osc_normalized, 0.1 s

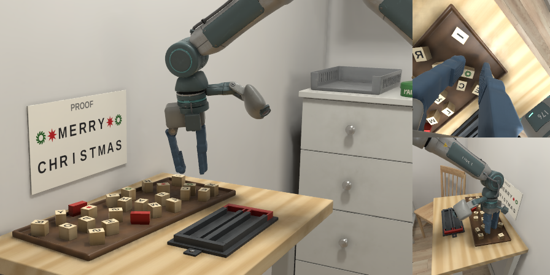R 653 -32 62, -5 -16 -99, -91 -41 11, 30. Camera 58 1133 394, 44 -88 -20, -89 -45 1

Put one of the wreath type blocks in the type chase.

[-0.001, 0.011, -0.013, -0.035, -0.018, -0.012, 0.32]
